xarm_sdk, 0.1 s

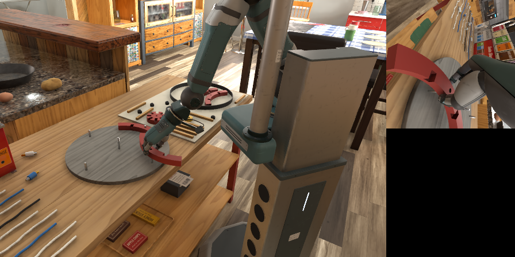R 131 457 68, 40 16 -90, -37 93 0, 13, tips 16 26 124, 15 63 125, 6 45 63. Base. Camera -662 643 617, 80 -34 -49, -37 -93 5
arm.set_servo_cartesian([130.6, 457.1, 67.9, -179.9, 25.4, -158.0])
arm.set_gripper_position(111)
arm.move_thumb(16.1, 26.5, 124.0)
arm.move_index(15.1, 63.4, 125.3)
arm.move_middle(6.3, 44.6, 63.0)
base.move(0.0, 0.0, 0.0)

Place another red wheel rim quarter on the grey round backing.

arm.set_servo_cartesian([130.4, 455.3, 67.2, -179.9, 25.5, -157.6])
arm.set_gripper_position(0)
arm.move_thumb(17.4, 45.1, 118.2)
arm.move_index(18.4, 45.3, 119.3)
arm.move_middle(6.2, 44.7, 63.0)
